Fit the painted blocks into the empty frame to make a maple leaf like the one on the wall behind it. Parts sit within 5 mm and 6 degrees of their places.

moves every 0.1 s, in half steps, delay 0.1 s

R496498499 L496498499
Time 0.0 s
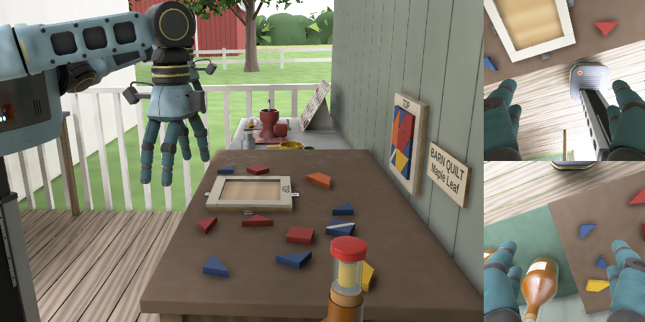C517 R470551416500600500538500593112t519434631i519566631m481566631r481434631e398508391 L462548519500600500463500407112t519566631i519434631m481434631r481566631e429506587

R496496499 L496494499
R496486499e502488502 L496486499e502486498
R496472499e502474502 L498472500e502470498
R496456499e502458502 L496456499e502454498
R496444499e502448502 L496444499e503444497
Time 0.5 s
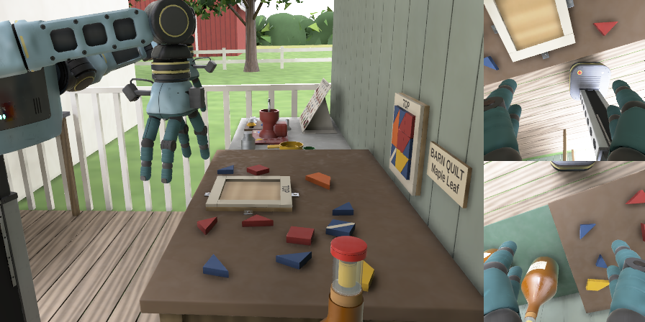C517 R470549416500600500538500593112t519434631i519566631m481566631r481434631e398506391 L462546519500600500463500407112t519566631i519434631m481434631r481566631e429505587

R497432497e503438505 L497430497e503438497
R497430497e503438505 L497430497e503436497
R496432499e501438504 L498432500e503438497
R496440499e501442504 L498438500e502440498
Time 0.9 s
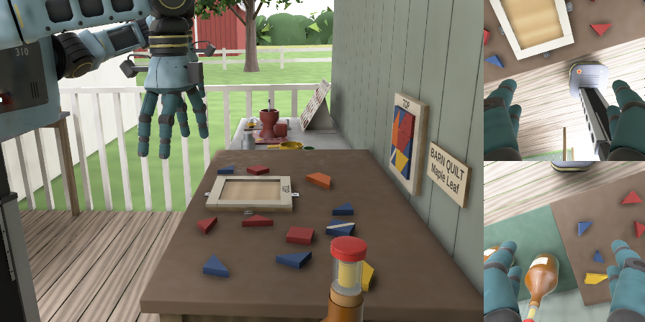C517 R470539416500600500538500593112t519434631i519566631m481566631r481434631e399496391 L461536519500600500462500407112t519566631i519434631m481434631r481566631e429495587

R496442499e502444502 L498442500e502442498
R496444499e502446502 L496444499e502442498
R496442499e502444502 L496442499e502442498
R496442499e502442502 L496440499e502440498
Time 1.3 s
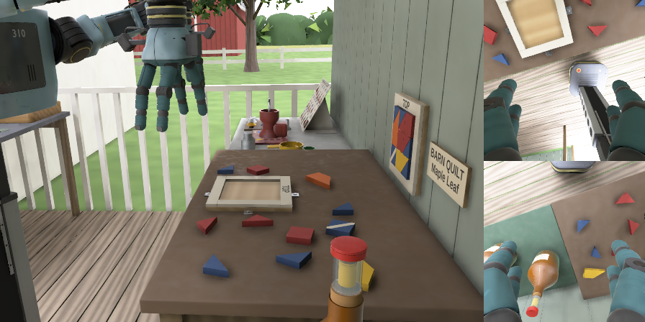C517 R470529416500600500538500593112t519434631i519566631m481566631r481434631e398487391 L462526519500600500462500407112t519566631i519434631m481434631r481566631e429485587

R496440499e502442502 L497440497e503440497
R497440497e502442502 L497440497e503440497
R497442497e502444502 L497442497e503440497
R497448497e502446502 L496446499e500442498
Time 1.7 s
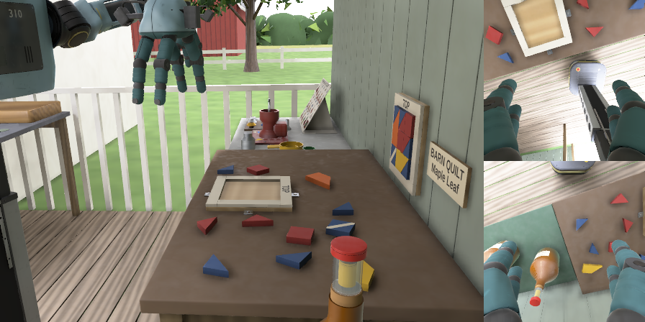C517 R470519416500600500538500593112t519434631i519566631m481566631r481434631e398477391 L462516519500600500462500407112t519566631i519434631m481434631r481566631e429476587

R496458499e502452500 L496458499e500448500
R496472499e502468500 L496472499e500464500
hold
hold
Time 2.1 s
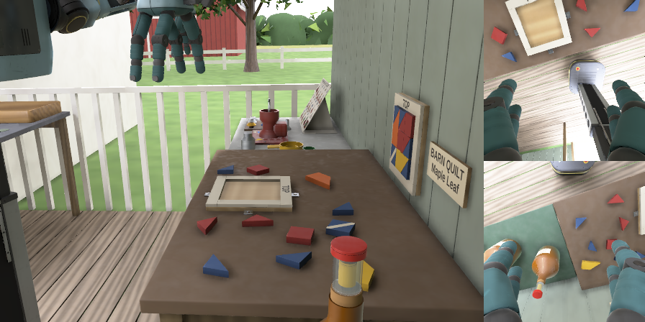C517 R470512416500600500538500593112t519434631i519566631m481566631r481434631e398468391 L462509519500600500463500407112t519566631i519434631m481434631r481566631e429467587

hold
hold
B504504502
B510510507
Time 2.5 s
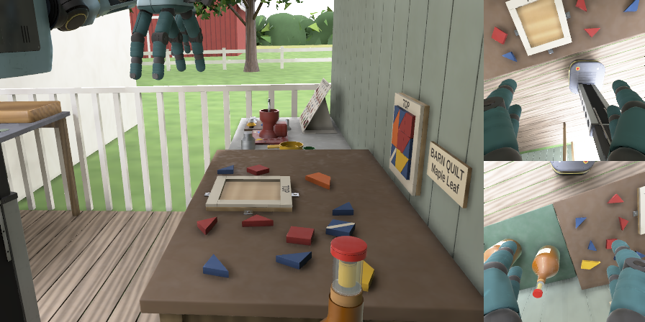C517 R470512416500600500538500593112t519434631i519566631m481566631r481434631e398468391 L462508519500600500463500407112t519566631i519434631m481434631r481566631e429466587

B518517512
B526524516
B533532520
B538538524
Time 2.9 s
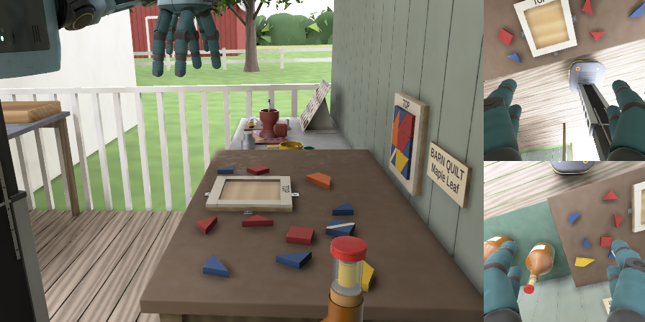C517 R480511422500600500535500594112t519434631i519566631m481566631r481434631e410468396 L468508525500600500465500406112t519566631i519434631m481434631r481566631e435466592

B542542527
B546545529
B548547530
L496498501 B549549531
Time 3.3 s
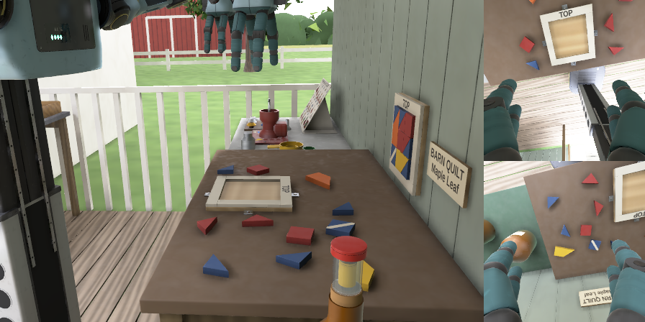C517 R508512443500600500528500596112t519434631i519566631m481566631r481434631e440468411 L489508544500600500473500404112t519566631i519434631m481434631r481566631e449466609

B549549532
B549548531
B547546530
B543543527
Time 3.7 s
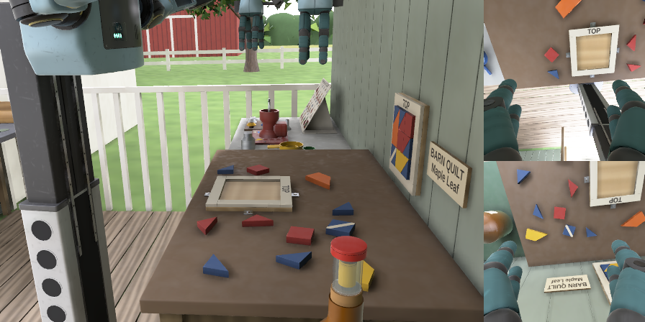C517 R539512470500600500519500598112t519434631i519566631m481566631r481434631e473468431 L510508569500600500482500402112t519566631i519434631m481434631r481566631e464466630

B538538525
B533532521
B527526517
B520520512
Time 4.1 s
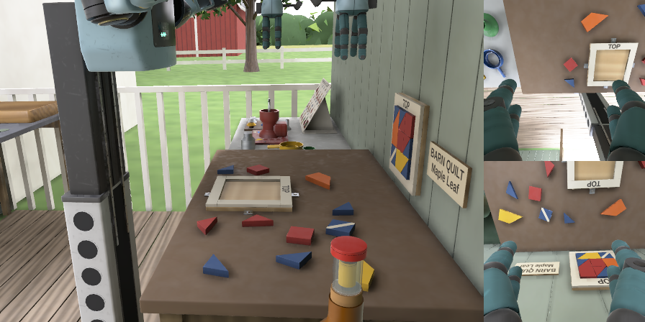C517 R561512494500600500511500599112t519434631i519566631m481566631r481434631e498468449 L525509591499600499489499401112t519566631i519434631m481434631r481566631e474466647

B513512508
B506505504
hold
hold
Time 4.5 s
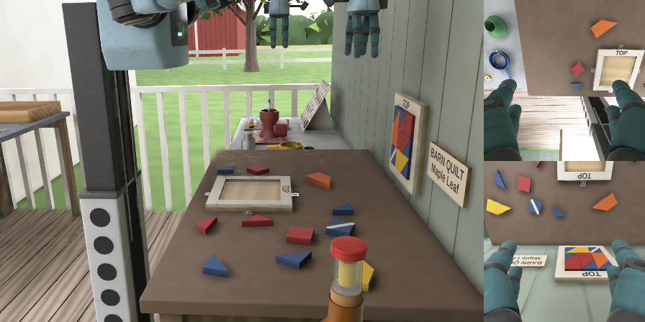C517 R569512503500600500509500600112t519434631i519566631m481566631r481434631e507468456 L530509599499600499492499400112t519566631i519434631m481434631r481566631e478466654

hold
hold
hold
hold
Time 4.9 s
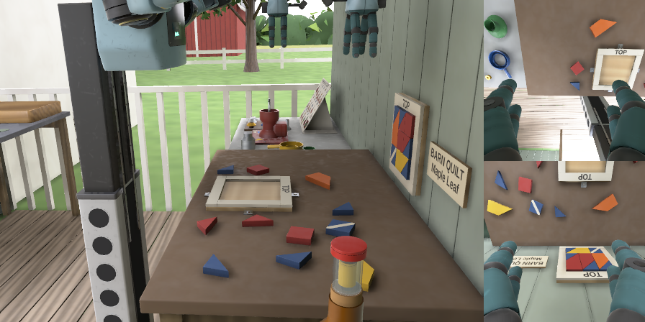C517 R567511502500600500509500600112t519434631i519566631m481566631r481434631e507468457 L529508598500600500492500400112t519566631i519434631m481434631r481566631e478466653

hold
hold
hold
E492502
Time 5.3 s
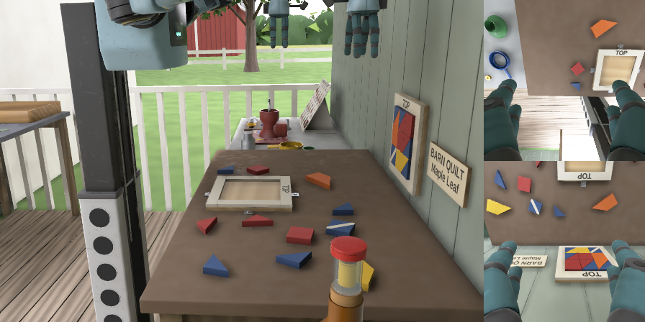C517 R568512503500600500509500600112t519434631i519566631m481566631r481434631e507468457 L530508598500600500492500400112t519566631i519434631m481434631r481566631e478466653

E468509
E435518
E405527
E391530
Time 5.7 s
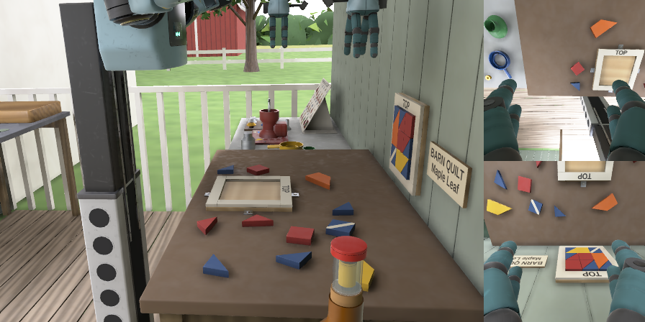C517 R568511503500600500509500600112t519434631i519566631m481566631r481434631e507468457 L529508598500600500492500400112t519566631i519434631m481434631r481566631e478466653

E398529
L496498497 E424521
hold
hold
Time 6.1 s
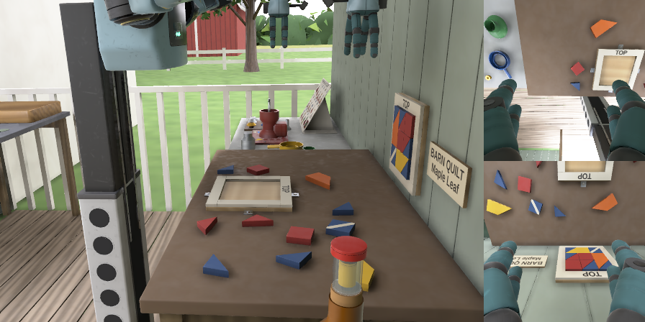C517 R568511503500600500509500600112t519434631i519566631m481566631r481434631e507468457 L529508598500600500492500400112t519566631i519434631m481434631r481566631e478466653

hold
hold
hold
hold
hold
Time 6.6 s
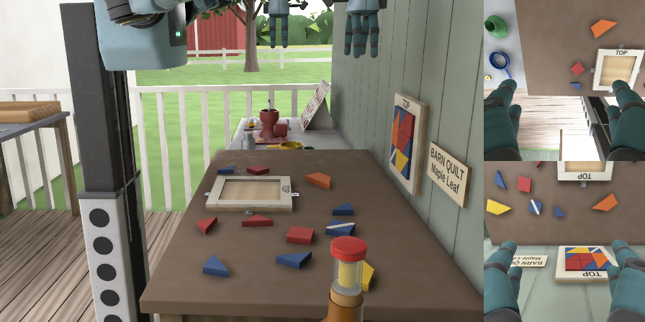C517 R568511503500600500509500600112t519434631i519566631m481566631r481434631e507468457 L530508598500600500492500400112t519566631i519434631m481434631r481566631e478466653

R496516496500496500500t500512500i500488500m500488500r500512500 L494514497500496500500t500488500i500512500m500512500r500488500
R494534497500490500500 L489532493500492500500
R491564493500482500500t500511500i500489500m500489500r500511500 L483562489500484500500t500489500i500511500m500511500r500489500
R491588491500474500500t500510499i500490499m500490499r500510499 L477586486502478498500t500489499i500510499m500510499r500490499
R489614489500468500500t500511500i500490500m500490500r500510500 L473608484500474498500t500489500i500511500m500511500r500489500
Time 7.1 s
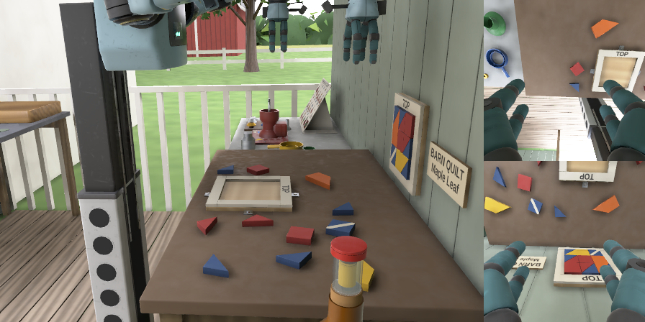C517 R568516502500600500504500600093t519446631i519555632m481555632r481445632e507470456 L529513598500600500496500400093t519554631i519445631m481445631r481555631e478468654

R487628487502462500500t500511500i500489500m500489500r500511500 L468622481500470500500t500489500i500511500m500511500r500489500
R485636489502460500500t500512500i500489500m500489500r500511500 L466630481500468500500t500494500i500512500m500512500r500488500
R485638487502460500500t500511500i500489500m500489500r500511500 L464632481500466500500t500495500i500504500m500504500r500496500
R487638487500460498500t500512500i500489500m500489500r500511500 L464632481500466498500t500495500i500504500m500504500r500496500
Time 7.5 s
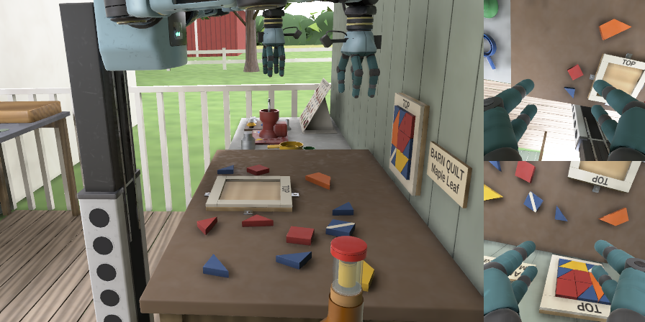C517 R566537501499600500484500599068t519459631i519543631m481543631r481457631e507479452 L524533595500600500512501401069t519542631i519457631m481457631r481543631e477473655

R487638487500460498500t500512500i500489500m500489500r500511500 L464632481500468498500i500505500m500505500r500495500
R487638487500460498500t500511500i500488500m500488500r500512500 L466632481498468498500t500487498i500521497m500521497r500479497
R487638487500460500500t500506500i500489500m500489500r500511500 L466632481498468498500t500496500i500506500m500506500r500494500
R487638487500460500500t500503500i500494500m500494500r500506500 L466632481498466500500t500502500i500498500m500498500r500502500
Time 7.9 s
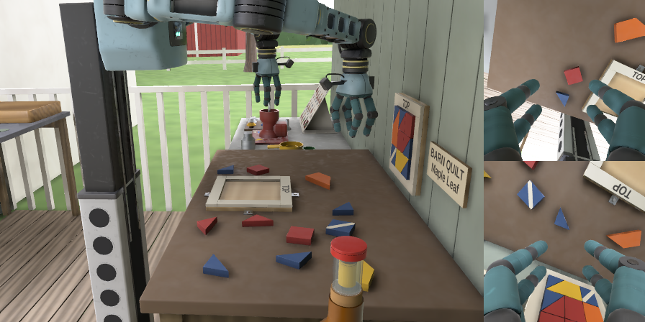C517 R565560499500600500461500592041t519474631i519530632m481530632r481470632e506490452 L519555592500600501531501405054t519535631i519465631m481465631r481535631e481478654

R485636489500460500500t500503499i500496499m500496499r500504499 L466632481500466500500e540554476
R487628489500464498500t500501500 L468622483500470500500i500494500m500494500r500506500
R487612491502468498500 L472608482500474498500
R491586491502474498500i500499500m500499500r500501500 L479584486500480498500
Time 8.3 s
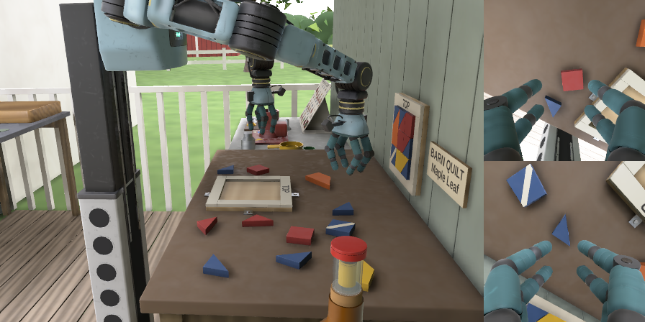C517 R563583497499600500441500581030t519478631i519524631m481524631r481476631e505501455 L514578589499600500549501413056t519537631i519464631m481464631r481536631e487486650

R492560495500482498500 L483560489500484498500
R496534494500490498500 L490532495
hold
hold
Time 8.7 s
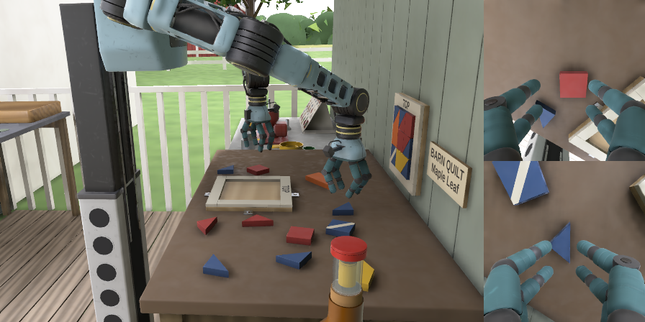C517 R562596496500600500432500573029t519477631i519523631m481523631r481477631e504507459 L511590587500600500557501418058t519537631i519463631m481463631r481537631e491491647

L498500498
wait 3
R496498498
R494496499 L496498498
hold
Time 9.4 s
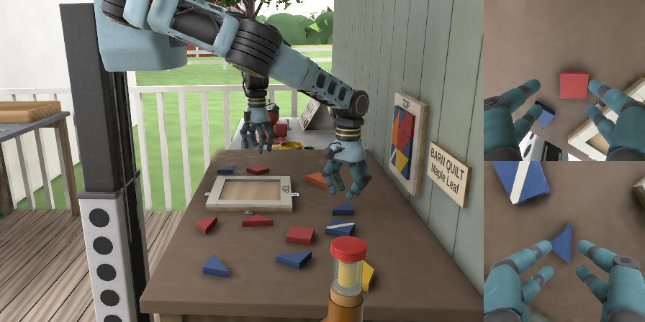C517 R562596496500600500431500573029t519477631i519523631m481523631r481477631e503507459 L511590587500600500558500418058t519537631i519463631m481463631r481537631e491492647

hold
L498498498
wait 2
R498516498
R498530498500502500500
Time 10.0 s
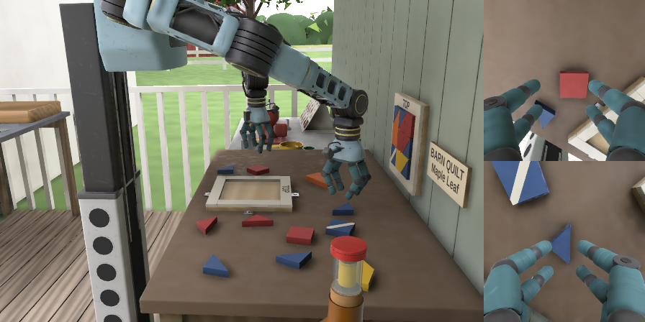C517 R562596496500600500431500573029t519477631i519523631m481523631r481477631e503507458 L511590587500600500558500418058t519537631i519463631m481463631r481537631e491492647

R498542498
R498540498
R498534498
R496524498
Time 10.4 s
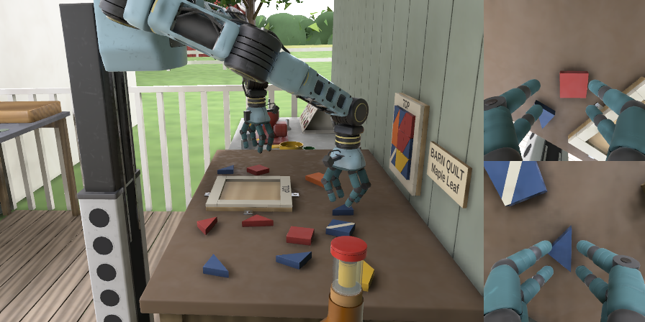C517 R562602496500600500432500573029t519477631i519523631m481523631r481477631e503510462 L511590587500600500558500418058t519537631i519463631m481463631r481537631e491492647

R496514498
hold
hold
hold
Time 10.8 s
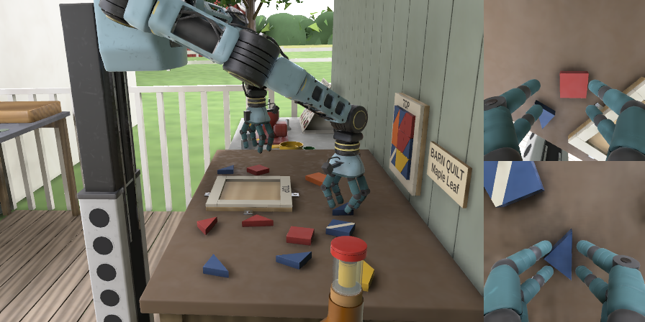C517 R562605496500600500432500573029t519477631i519523631m481523631r481477631e502512465 L511590587500600500558500418058t519537631i519463631m481463631r481537631e491492647

Rt500506500i500495500m500495500r500505500
hold
R498498498t500506500i500495500m500495500r500505500
Rt500506500i500495500m500495500r500505500
Rt500506500i500495500m500495500r500505500
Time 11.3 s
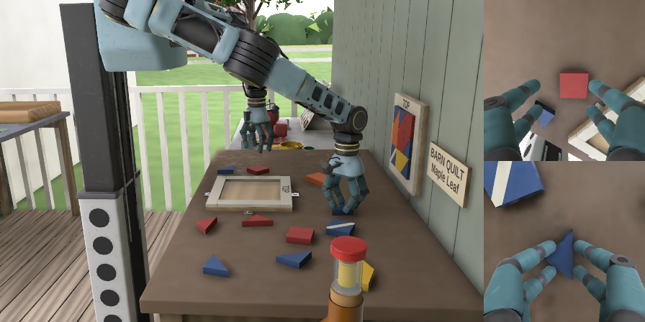C517 R562605496500600500432500573019t519483631i519518631m481518631r481481631e502512465 L511590587500600500558500418058t519537631i519463631m481463631r481537631e491492647

Rt500503500i500495500m500498500r500505500
Rt500503498i500496498m500496498r500504498
Rt500505497i500492497m500491497r500507497
hold
Rt500504499i500493498r500506498
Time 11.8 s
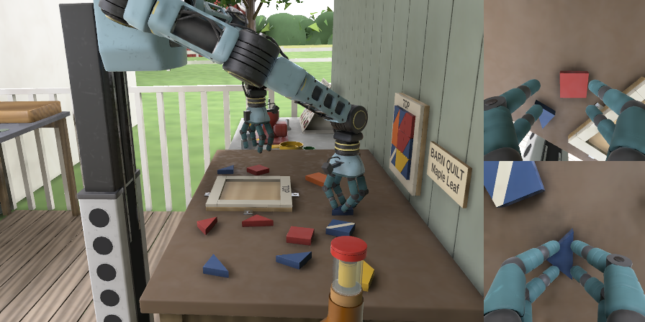C517 R562605496500600500432500573011t519488630i519515631m481515630r481486630e502512465 L511590587500600500558500418058t519537631i519463631m481463631r481537631e491492647

Rt500504499i500494498m500494498r500506498
Rt500505499i500494498m500494498r500507498
Rt500506498i500493497m500493497r500508497
Ri500492497m500492497r500510496
